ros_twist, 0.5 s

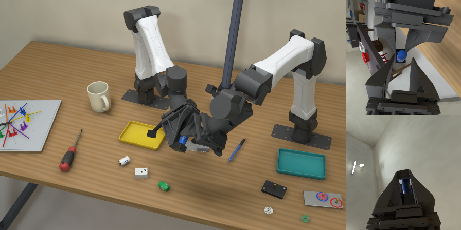R 432 -19 206, 86 50 -4, -33 51 -79, 27. L 412 20 236, 32 -65 -69, -30 63 -72, 41. Camera 1179 331 1054, -68 -32 -67, -39 92 -4

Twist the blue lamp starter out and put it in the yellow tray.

right_twist: {linear: {x: 0.001, y: -0.001, z: -0.001}, angular: {x: 0.00, y: 0.00, z: 0.00}}
right_gripper: {position: 0.017}
left_twist: {linear: {x: 0.007, y: -0.018, z: -0.007}, angular: {x: 0.02, y: -0.02, z: -0.02}}
left_gripper: {position: 0.010}
